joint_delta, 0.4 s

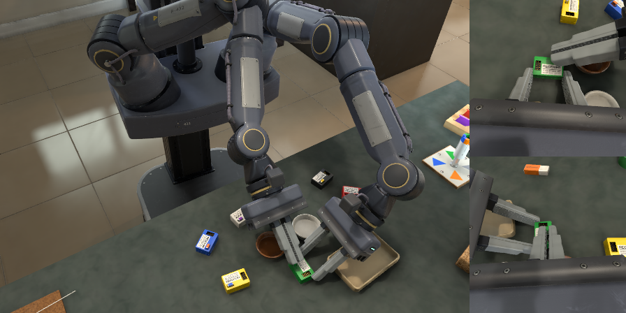R joints -58 84 -68 92 139 21 92, 670 -39 38, 82 4 -57, 4 -100 -1, 3. L joints -5 77 -4 35 34 68 82, 685 -10 17, 3 -73 -68, -100 -3 0, 44. Torso joints 444. Camera 987 -296 696, -64 28 -71, 41 91 -1

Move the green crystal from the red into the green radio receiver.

R502512499498512504498497 L500502499498499500501490
